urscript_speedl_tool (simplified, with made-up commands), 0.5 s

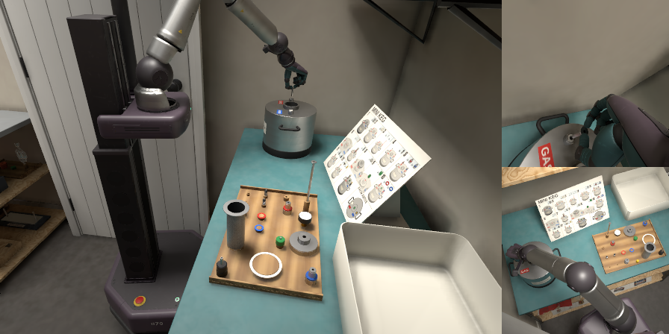R 201 368 1290, 5 100 2, 79 -5 61, 3, tips 18 33 106, 19 59 108, 6 44 67, -10 41 60, -22 41 54. Base. Camera 1394, 2 51 86, 100 -4 0

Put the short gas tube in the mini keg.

speedl(in_tool([0.001, 0.000, 0.017, 0.00, 0.00, 0.00]), a=5)
rq_move(255)
set_thumb([0.000, 0.000, 0.000])
set_index([0.000, 0.000, 0.000])
set_middle([0.000, 0.000, 0.000])
set_ring([0.000, 0.000, 0.000])
set_little([0.000, 0.000, 0.000])
set_base([0.000, 0.000, 0.000])
